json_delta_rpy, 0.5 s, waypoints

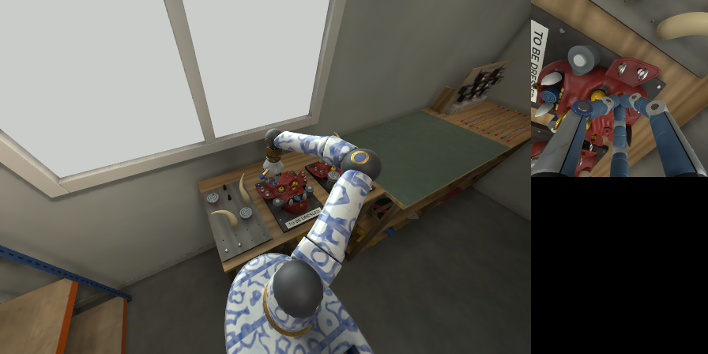R 497 -202 972, 0 -1 -100, 100 -6 0, 1, tips 0 -8 146, 8 4 146, -7 4 146. Base. Camera 10 112 1611, 60 -34 -72, -49 -87 0

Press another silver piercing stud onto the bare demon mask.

{"arm": {"position": {"x": -96.2, "y": 152.3, "z": -31.3}, "rotation": {"roll": 0.1, "pitch": 0.1, "yaw": 0.0}, "grip": 0.18, "thumb": {"thumb_x": 0.0, "thumb_y": -12.5, "thumb_z": 0.5}, "index": {"index_x": 10.2, "index_y": 5.6, "index_z": 0.8}, "middle": {"middle_x": -10.1, "middle_y": 5.6, "middle_z": 0.7}}, "base": {"forward": 0.2, "left": -0.2, "turn_left": 0.0}}
